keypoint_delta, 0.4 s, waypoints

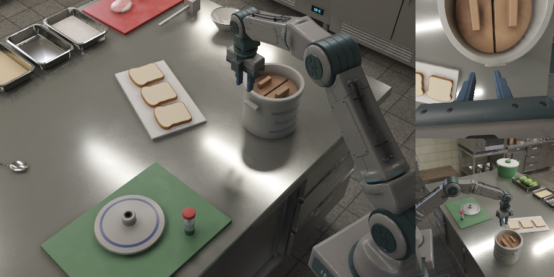R 116 950 1163, 4 100 6, 70 1 -72, 33. Base. Camera 1159, 0 71 70, 100 0 0

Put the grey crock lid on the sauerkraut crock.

R432510421490500504505500489 B500500500
